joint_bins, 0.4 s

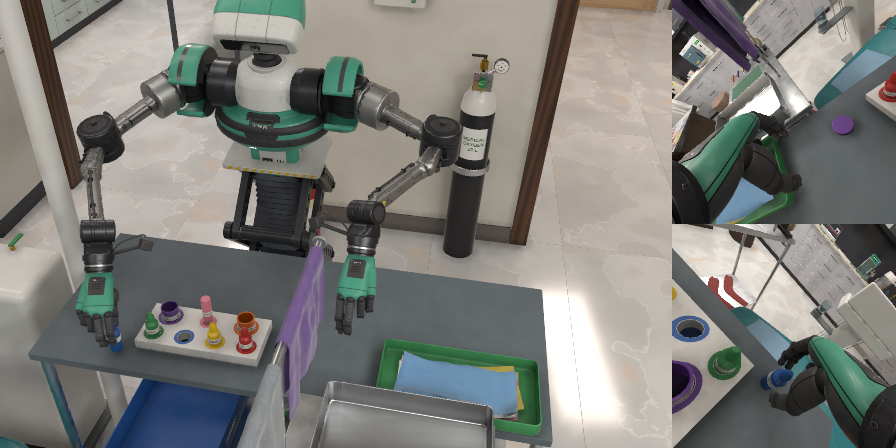R joints 82 34 -84 64 69 -47 20, 687 -184 54, 0 0 -100, 96 26 0, 42, tips 15 18 124, 24 75 125, 7 76 126, -10 41 66, -21 39 60. L joints 89 63 -85 90 66 -56 34, 611 326 129, 1 1 -100, -100 0 -1, 61, tips 15 -9 125, 23 -85 126, 6 -85 126, -10 -40 66, -21 -39 59. Torso joints 258. Base. Camera 1620 497 1115, -79 -16 -59, -20 98 1

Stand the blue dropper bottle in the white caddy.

127 127 128 126 128 130 128 113 128 128 128 128 128 128 128 128 128 128 128 128 128 128 128 128 128 128 128 128 128 128 164 128 128 128 128 128 128 128 128 128 128 128 128 128 128 128 128 128 128 128
